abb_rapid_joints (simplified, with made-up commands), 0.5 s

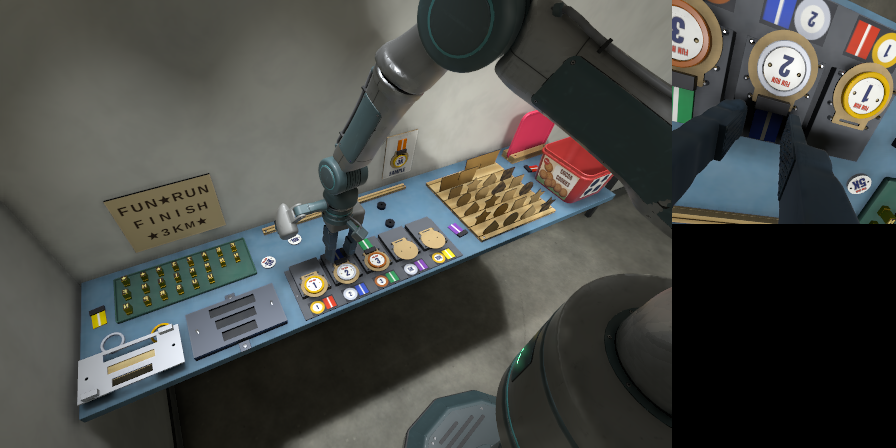R joints -6 62 94 14 23 8, 606 82 39, 3 10 -99, 27 96 10, 36. Torso joints 211. Base. Camera 195 440 733, 51 -46 -73, -67 -74 0
MoveAbsJ [-5.7,61.7,93.7,14.4,22.8,8.0], v10, fine, tool0;
g_MoveTo 36.2;
Set_torso [210.7];
Set_base [0.0,0.0,0.0];

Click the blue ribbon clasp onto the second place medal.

MoveAbsJ [-4.4,60.6,97.3,16.1,20.6,4.9], v50, fine, tool0;
